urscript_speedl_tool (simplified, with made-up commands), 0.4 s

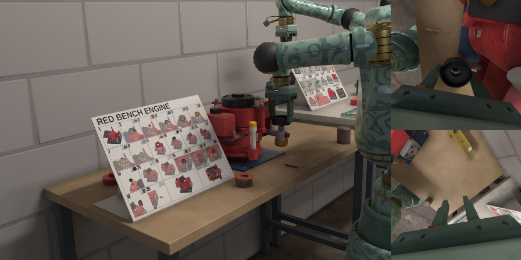R 384 152 1914, 0 100 0, -29 0 96, 34. L 297 357 1570, 1 100 0, -65 0 76, 67. Base. Camera 1263, -1 24 97, 100 5 0

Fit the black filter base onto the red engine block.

right: speedl(in_tool([0.000, 0.000, 0.000, 0.00, 0.00, 0.00]), a=5)
right: rq_move(176)
left: speedl(in_tool([0.000, 0.001, 0.019, -0.01, -0.01, 0.00]), a=5)
left: rq_move(123)
set_base([0.000, 0.000, 0.000])
